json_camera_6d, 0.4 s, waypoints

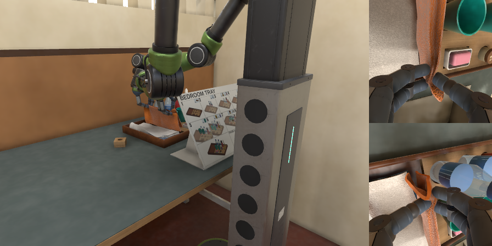R -198 -97 1315, 30 77 56, 65 -60 47, 1, tips 0 -8 142, 12 10 146, -12 10 145. L -70 -58 1191, 31 77 56, 64 -60 47, 2, tips 0 10 143, 12 -9 144, -12 -10 145. Base. Camera 448, 0 -95 -31
{"right": {"position": [-0.198, -0.097, 1.315], "rotation": [-0.700, -0.218, 0.680, 0.647, -0.598, 0.473], "gripper": 0.001, "thumb": [0.000, -0.008, 0.142], "index": [0.012, 0.010, 0.146], "middle": [-0.012, 0.010, 0.145]}, "left": {"position": [-0.070, -0.058, 1.191], "rotation": [-0.701, -0.218, 0.679, 0.645, -0.601, 0.472], "gripper": 0.002, "thumb": [0.000, 0.010, 0.143], "index": [0.012, -0.009, 0.144], "middle": [-0.012, -0.010, 0.145]}, "base": [0.000, 0.000, 0.000]}

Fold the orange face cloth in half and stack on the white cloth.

{"right": {"position": [-0.215, -0.077, 1.301], "rotation": [-0.717, -0.216, 0.663, 0.632, -0.602, 0.488], "gripper": 0.000, "thumb": [0.000, 0.006, 0.135], "index": [0.012, -0.005, 0.138], "middle": [-0.012, -0.004, 0.139]}, "left": {"position": [-0.084, -0.039, 1.180], "rotation": [-0.715, -0.212, 0.666, 0.631, -0.605, 0.485], "gripper": 0.000, "thumb": [0.000, -0.007, 0.134], "index": [0.012, 0.002, 0.139], "middle": [-0.012, 0.003, 0.139]}, "base": [0.000, 0.000, 0.000]}
